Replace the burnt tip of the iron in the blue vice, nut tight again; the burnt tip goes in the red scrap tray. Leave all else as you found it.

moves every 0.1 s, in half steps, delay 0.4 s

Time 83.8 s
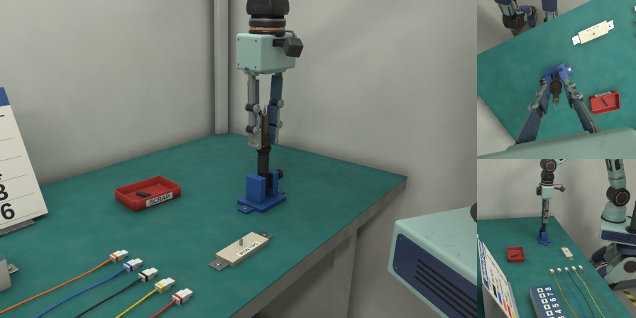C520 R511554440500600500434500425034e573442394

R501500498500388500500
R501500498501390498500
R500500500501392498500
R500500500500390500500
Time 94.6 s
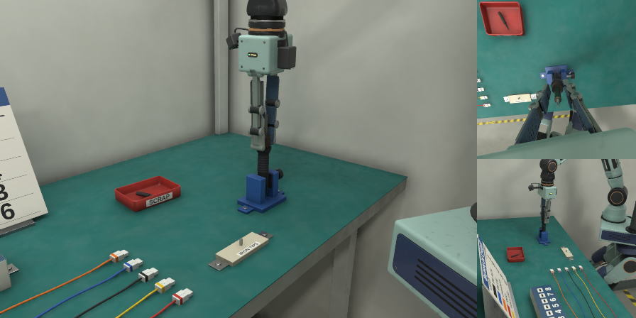C520 R511555440500600500552500585032e582444405

hold
R497500497500520500500
R497500497500548500500
R497500497500576500500
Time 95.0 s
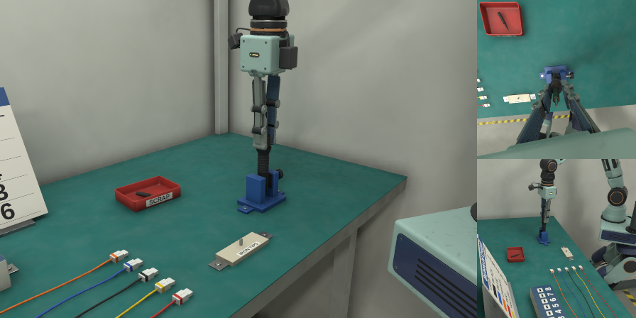C520 R512555440500600500552500585024e582444405

R497500497500598500500
R497500497500608500500
R499500497499612502500
R499500497499610502500
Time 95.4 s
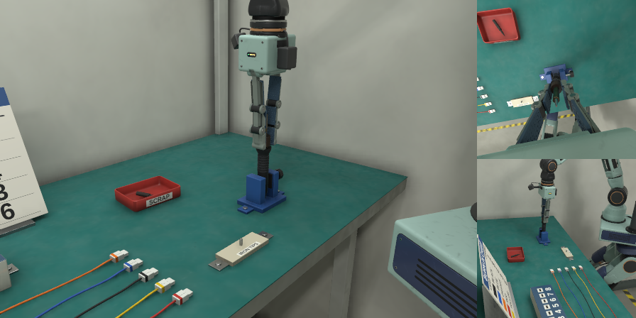C520 R512555440500600500571500571024e581443404

R499500497500610500500
R501500498502610501500
R501500498502612501500
R501500498499612502500
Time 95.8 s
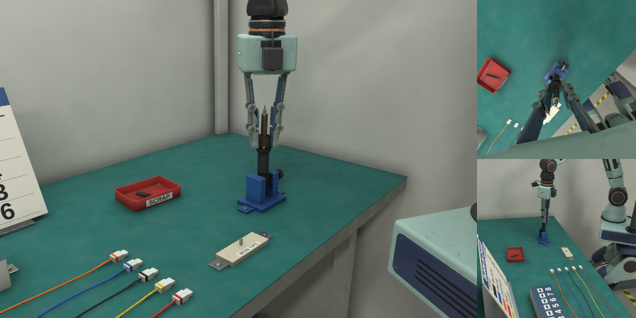C520 R511555440500600500600500497024e578443401

R503500499499610502500
R503500499502610501500
R503500497502612501500
R503500497500612500500
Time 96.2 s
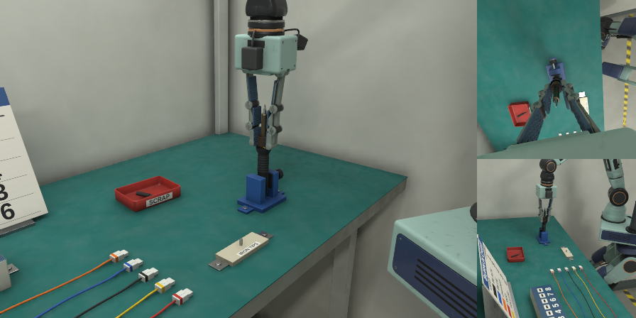C520 R511555440500600500565500424024e576442398

R503500497500612500500
R502500496500610500500
R502500494500610500500
R502500494500610500500
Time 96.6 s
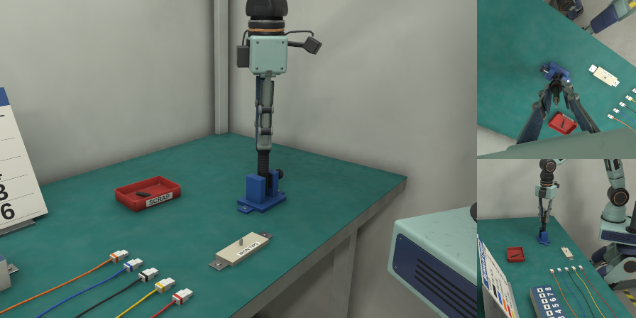C520 R511555440500600500487500401024e574442396

R502500494500612500500
R501500494500612500500
R501500494500612500500
R500500496500612500500
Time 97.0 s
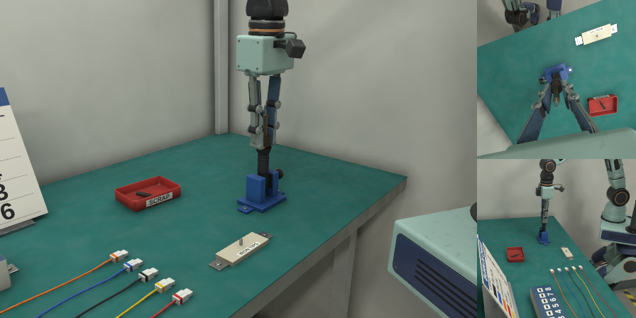C520 R511555441500600500418500443024e573442394

R500500496499610502500
R498500495499610502500
R498500495499612502500
R497500497501610503500
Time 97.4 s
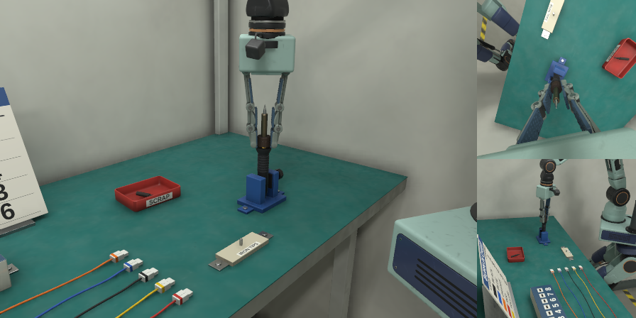C520 R511555441500600500403500523024e571442392

R497500497501612503500
R497500497502612501500
R496500498502610501500
R496500498502594501500
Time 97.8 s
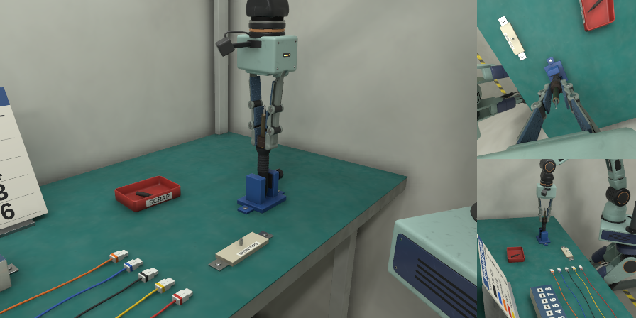C520 R512555441501600500451500587024e570442391

R496500498502570501500
R496500500502554501500e492500488
R496500500502538501500e487502484
R497500501502520501500
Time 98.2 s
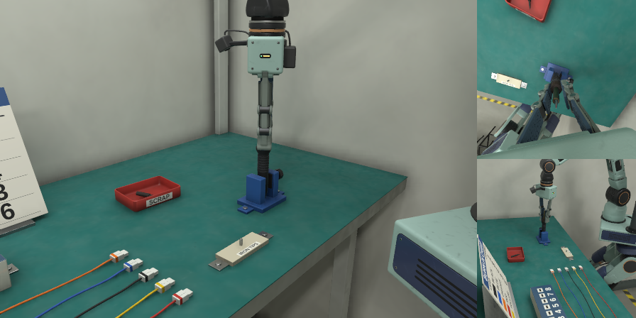C520 R512555440501600499530501595024e568442389

R498500499
hold
R498500499500500500526
hold
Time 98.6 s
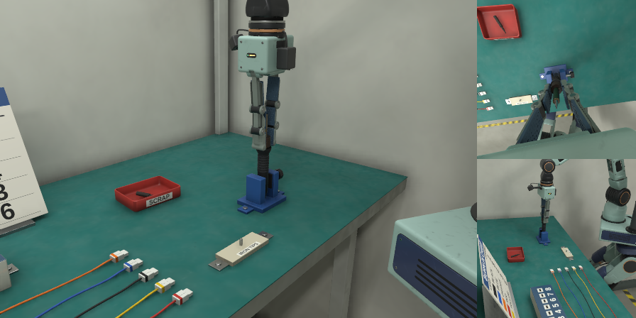C520 R511555440500600500560500580024e566442387

hold
hold
hold
R500492500
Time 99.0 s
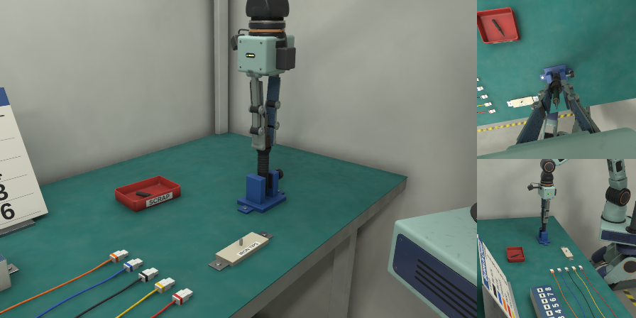C520 R511555440500600500561500579029e566442387

R500482500
R502462501e510494487
R500442500e515492480
R500428500e518492479
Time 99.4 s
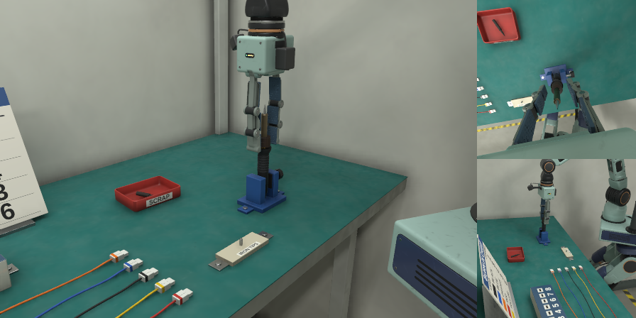C520 R511555440500600500561500579050e566442387

R499422502e517492481
R506422496500492500500e522490483
R514424488501478498540
R530432476501460498500
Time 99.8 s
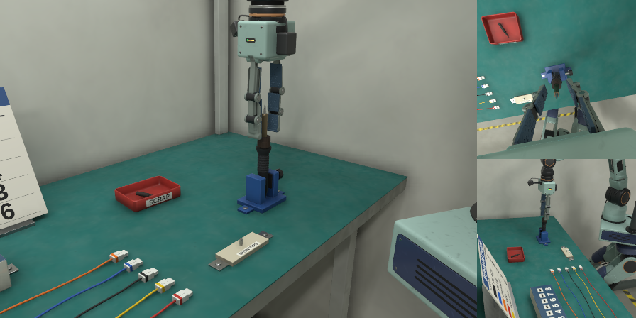C520 R511545440500600500561500579050e570441383

R548442460498444499500
R558456451498440499500
R555472452499448497500
R545484461499462497500
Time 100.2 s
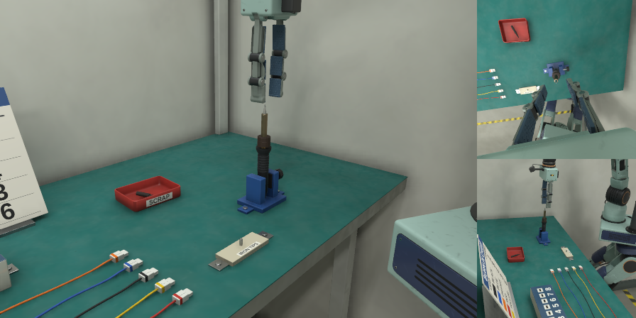C520 R513528438500600501551500586057e578438379

R531494474498480499500
R517500486498492499500
hold
hold
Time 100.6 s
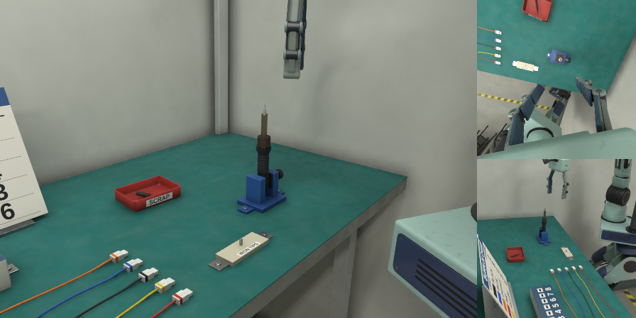C520 R525519428500600501512500599090e596436375

hold
R500500500500500500500
hold
hold
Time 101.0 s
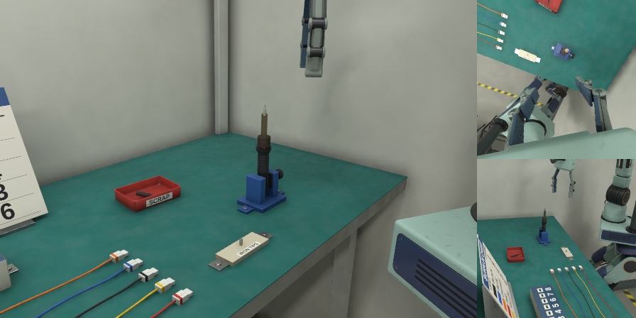C520 R529519426500600500506500600090e599436374

hold
hold
hold
hold
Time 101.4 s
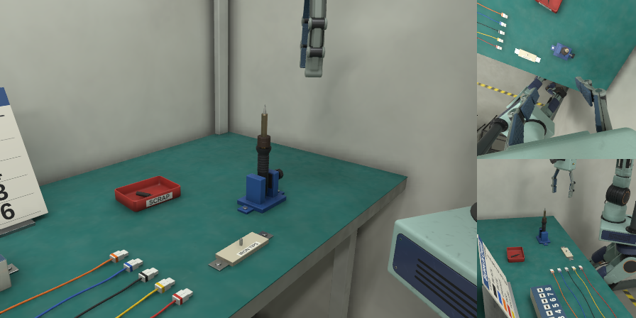C520 R529519426500600500506500600090e599436374

hold
hold
hold
hold
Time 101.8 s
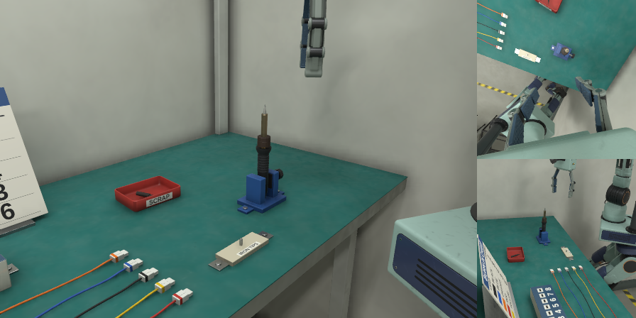C520 R528519426500600500506500600090e599436374

done
